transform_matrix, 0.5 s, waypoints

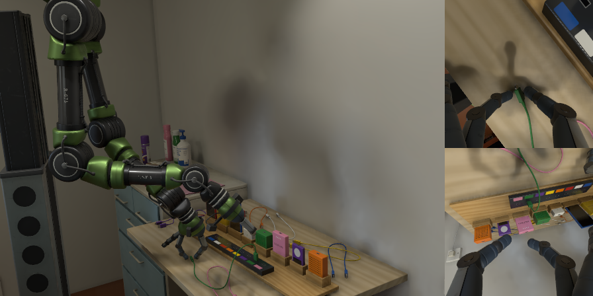R 508 -271 194, 54 40 -74, -38 90 21, 66, tips 0 -21 145, 12 104 128, -12 21 147. L 371 -25 21, -2 23 -97, 91 -41 -11, 60, tips 0 17 146, 12 -103 128, -12 -17 147. Base. Camera 161 -1550 748, 21 95 -23, 97 -23 -5
right matrix: -0.749 -0.379 0.543 0.508 -0.169 0.902 0.397 -0.271 -0.640 0.206 -0.740 0.194; gripper: 0.066; thumb: 0.000 -0.021 0.145; index: 0.012 0.104 0.128; middle: -0.012 0.021 0.147
left matrix: 0.424 0.905 -0.021 0.371 0.884 -0.409 0.225 -0.025 0.195 -0.114 -0.974 0.021; gripper: 0.060; thumb: 0.000 0.017 0.146; index: 0.012 -0.103 0.128; middle: -0.012 -0.017 0.147
base: 0.000 0.000 0.000

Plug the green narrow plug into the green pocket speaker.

right middle: -0.012 0.022 0.147
left matrix: 0.449 0.894 -0.016 0.371 0.872 -0.434 0.227 -0.023 0.196 -0.116 -0.974 0.017; gripper: 0.061; index: 0.012 -0.104 0.128; middle: -0.012 -0.016 0.146
